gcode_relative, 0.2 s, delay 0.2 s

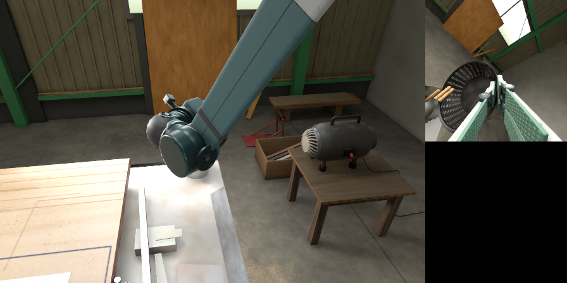R 949 316 253, 81 -52 -27, -10 -58 81, 3. Camera 70 442 712, 83 -11 -55, -14 -99 -1

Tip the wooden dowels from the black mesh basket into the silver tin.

G91 G1 X-2.0 Y8.7 Z1.1 A-2.5 B-0.7 C0.3 S0.5
